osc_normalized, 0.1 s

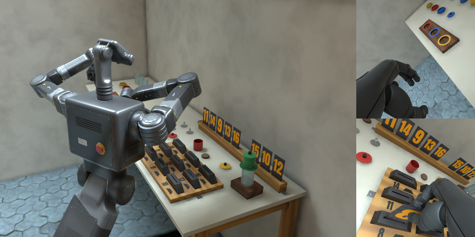R 323 38 157, 3 3 -100, 72 -69 0, 0, tips 15 38 125, 24 50 126, 6 54 124, -10 43 56, -22 42 51. L 425 500 290, 0 0 -100, -57 -82 0, 49, tips 15 -15 125, 24 -79 126, 6 -78 125, -10 -40 66, -21 -39 60. Base. Camera -802 -892 850, 76 51 -40, 56 -83 -1

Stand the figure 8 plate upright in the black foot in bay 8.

[-0.002, 0.000, -0.013, -0.007, 0.001, -0.001, 1.00, 0.000, 0.000, 0.000, 0.000, 0.000, 0.000, 0.000, 0.000, 0.000, 0.000, 0.000, 0.000, 0.000, 0.000, 0.000, 0.000, 0.000, 0.000, 0.000, 0.000, 0.000, -0.01, 0.000, 0.000, 0.000, 0.000, 0.000, 0.000, 0.000, 0.000, 0.000, 0.000, 0.000, 0.000, 0.000, 0.000, 0.000, 0.000, 0.000, 0.000]
